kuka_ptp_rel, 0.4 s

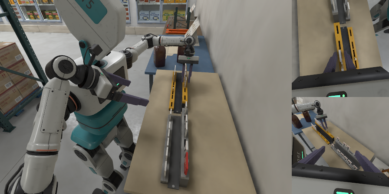R joints 89 46 -27 136 -74 89 39, 310 -67 385, 40 68 -61, 85 -53 -3, 128. L joints 81 94 -74 95 -68 91 -71, 372 475 135, 10 -36 -93, -96 -29 0, 30. Torso joints 367. Base. Camera 575 -461 734, -38 68 -62, 89 46 -3

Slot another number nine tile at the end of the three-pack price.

R: PTP_REL {A1 -0.07, A2 0.03, A3 0.03, A4 -0.02, A5 0.00, A6 -0.01, A7 -0.07}
L: PTP_REL {A1 2.14, A2 -2.08, A3 4.74, A4 5.07, A5 0.53, A6 3.77, A7 9.11}
